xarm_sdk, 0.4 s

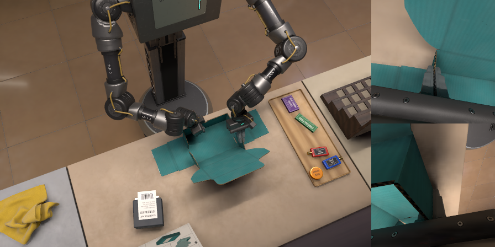R 439 -20 873, 2 42 -91, -100 1 -2, 3. L 580 109 927, 51 -2 -86, -3 -100 0, 2. Base. Camera 933 -322 2251, -36 16 -92, 39 92 1
right.set_servo_cartesian([439.0, -20.1, 873.4, -179.0, 25.0, -89.9])
right.set_gripper_position(21)
left.set_servo_cartesian([580.3, 109.0, 927.4, 179.7, -30.9, -1.7])
left.set_gripper_position(19)
base.move(0.0, 0.0, 0.0)

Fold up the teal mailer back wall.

right.set_servo_cartesian([442.0, -20.1, 873.6, -178.7, 25.0, -90.6])
right.set_gripper_position(0)
left.set_servo_cartesian([555.2, 106.6, 913.4, 179.8, -46.7, -3.2])
left.set_gripper_position(0)
